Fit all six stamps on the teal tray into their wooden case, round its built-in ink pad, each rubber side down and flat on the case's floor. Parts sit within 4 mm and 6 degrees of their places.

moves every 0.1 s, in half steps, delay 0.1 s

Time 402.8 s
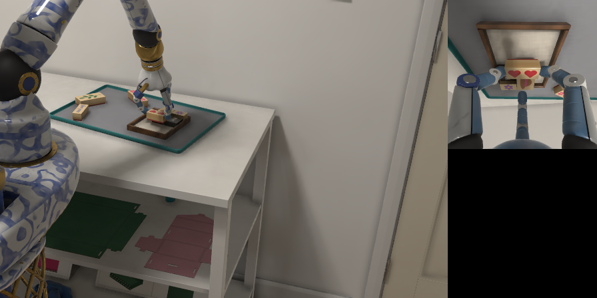C526 R468679676513595528439485578057t500462647i534520647m472516646e439558608

R502506504
R503508502
R502512501
R500516500
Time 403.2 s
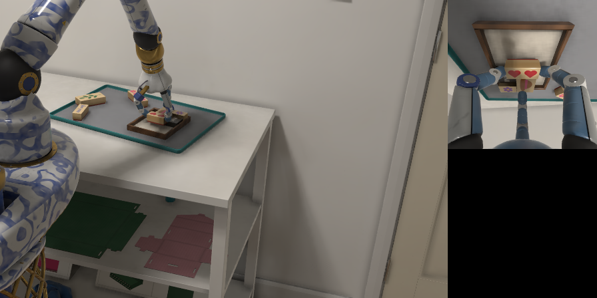C526 R468680676513595528439485578057t500462647i534520647m472516646e439559609

R500516500
R500510500
hold
hold
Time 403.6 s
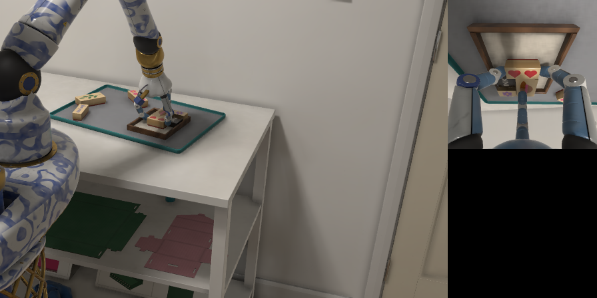C526 R468683676513595528440485578057t500462647i534520647m472516646e440561611

Rt500502500i498497500
Rt500500499i500500501
Rt500499500i501500500m499501500
Rt500498500i501501500m498501500
Rt500498500i502501499m497502500
Rt500497500i503501500m497502500
